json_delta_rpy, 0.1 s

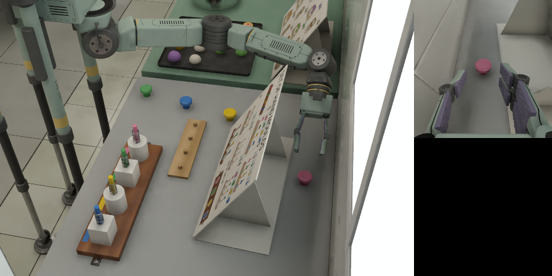R 893 -214 75, -2 -84 -54, -100 3 0, 56. Base. Camera 857 -1255 1081, -17 70 -69, 98 21 -2

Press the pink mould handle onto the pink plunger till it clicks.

{"arm": {"position": {"x": 0.1, "y": -10.4, "z": -6.4}}}
